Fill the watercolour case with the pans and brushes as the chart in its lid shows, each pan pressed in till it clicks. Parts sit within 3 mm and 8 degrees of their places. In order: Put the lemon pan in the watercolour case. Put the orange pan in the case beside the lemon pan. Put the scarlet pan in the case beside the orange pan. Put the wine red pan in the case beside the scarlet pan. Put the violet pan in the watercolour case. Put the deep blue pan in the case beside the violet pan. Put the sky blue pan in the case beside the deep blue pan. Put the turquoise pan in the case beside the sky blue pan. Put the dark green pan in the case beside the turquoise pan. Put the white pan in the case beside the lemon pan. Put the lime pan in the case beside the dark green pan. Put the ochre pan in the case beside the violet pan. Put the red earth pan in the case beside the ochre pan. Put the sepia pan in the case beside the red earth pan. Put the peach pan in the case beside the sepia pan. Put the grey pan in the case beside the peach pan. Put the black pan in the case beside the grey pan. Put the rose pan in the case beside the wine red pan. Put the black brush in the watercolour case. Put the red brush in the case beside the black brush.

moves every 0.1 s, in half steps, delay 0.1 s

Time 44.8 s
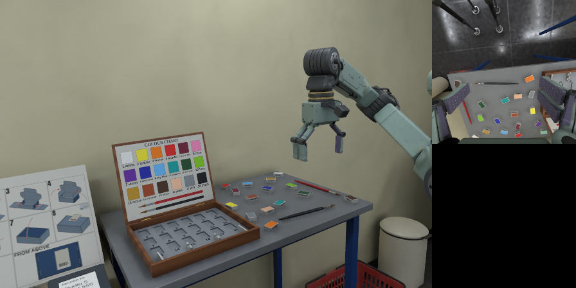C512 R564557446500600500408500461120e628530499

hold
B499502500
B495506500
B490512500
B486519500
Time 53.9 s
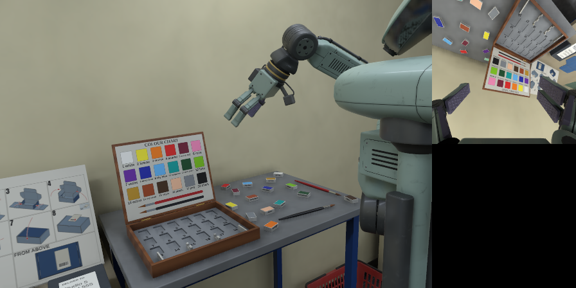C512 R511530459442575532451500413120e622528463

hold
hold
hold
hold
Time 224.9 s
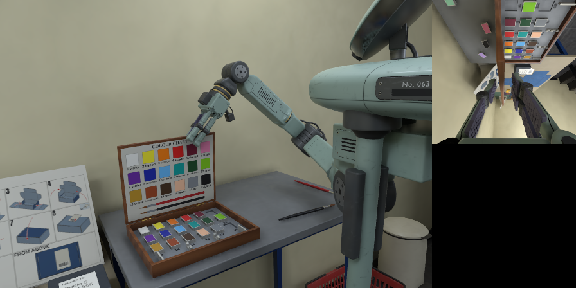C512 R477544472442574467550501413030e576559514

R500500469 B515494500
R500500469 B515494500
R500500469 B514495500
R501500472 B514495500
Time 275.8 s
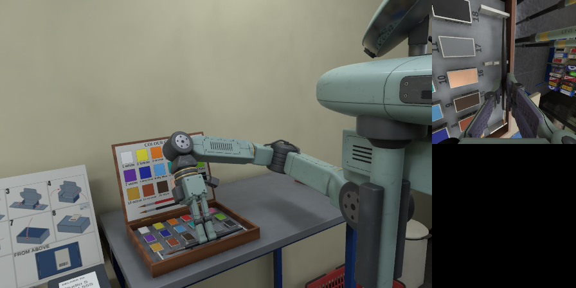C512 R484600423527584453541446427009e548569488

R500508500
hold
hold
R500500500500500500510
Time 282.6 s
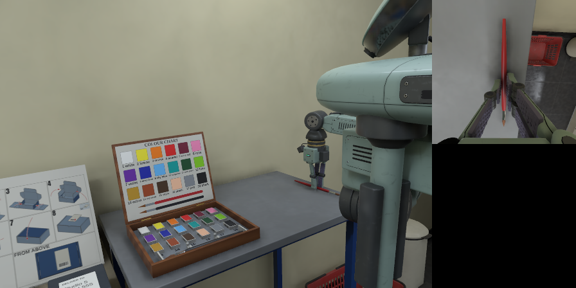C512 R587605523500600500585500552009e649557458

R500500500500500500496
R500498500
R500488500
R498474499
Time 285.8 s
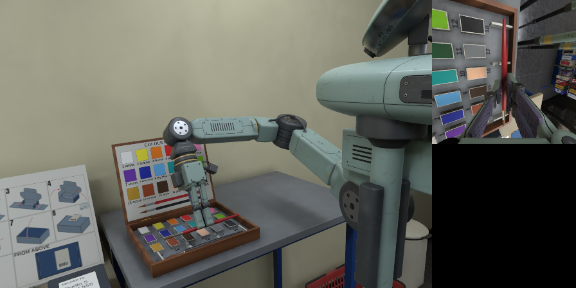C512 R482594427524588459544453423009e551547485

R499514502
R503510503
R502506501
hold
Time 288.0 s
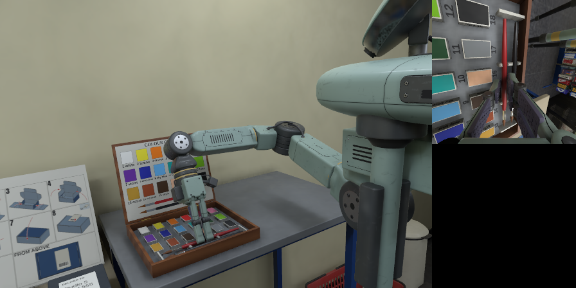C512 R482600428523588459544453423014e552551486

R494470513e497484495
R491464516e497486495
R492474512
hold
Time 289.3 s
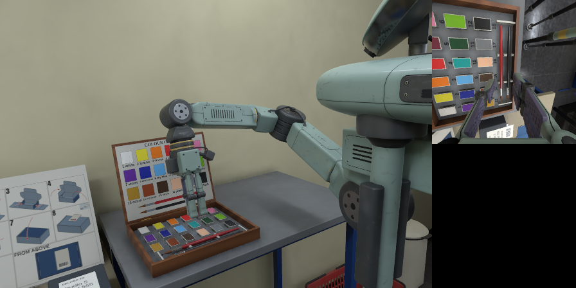C512 R477579427510598482548479415043e549538480

R488444480528500516540
R492458485521500513538e488472480
R497476492512500508500e487494491
R498488496507500504500e487506497
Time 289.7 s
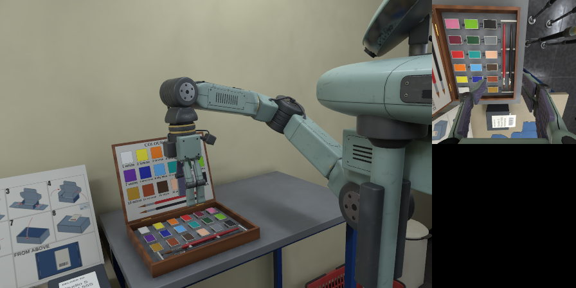C512 R476570424501600498549498413079e546532476

R498494499
hold
R500498500500500500500
R500500500
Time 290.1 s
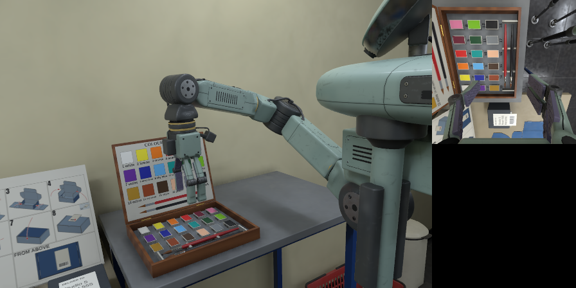C512 R475569424500600500549500413090e545532476

hold
hold
hold
hold
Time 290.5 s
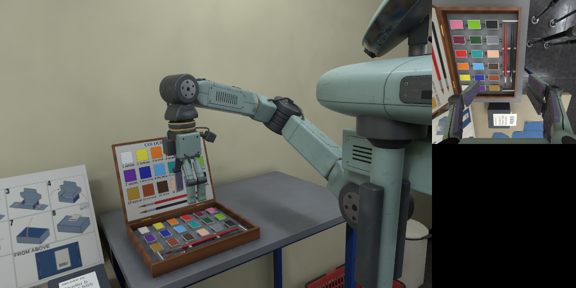C512 R475569424500600500549500413090e545532475

hold
hold
hold
hold
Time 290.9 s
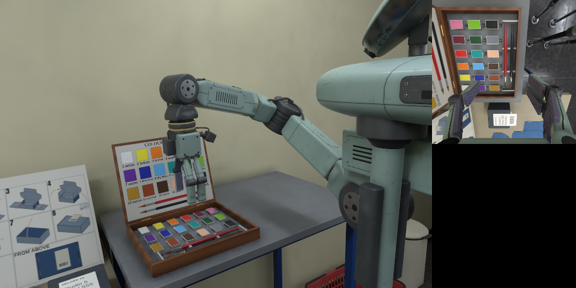C512 R475569424500600500549500413090e545532476

done
